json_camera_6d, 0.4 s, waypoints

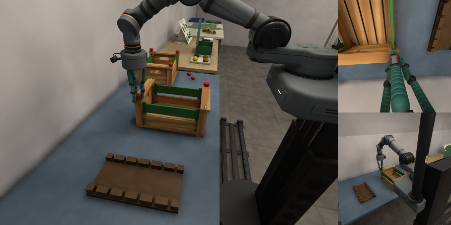R -144 -78 811, -2 82 57, 50 51 -70, 27. Base. Camera 1361, 3 -82 -56
{"arm": {"position": [-0.144, -0.078, 0.811], "rotation": [0.867, -0.273, 0.416, 0.497, 0.506, -0.705], "gripper": 0.027}, "base": [0.000, 0.000, 0.000]}

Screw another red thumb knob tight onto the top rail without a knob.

{"arm": {"position": [-0.143, -0.077, 0.811], "rotation": [0.980, 0.120, -0.160, -0.200, 0.572, -0.796], "gripper": 0.040}, "base": [0.000, 0.000, 0.000]}
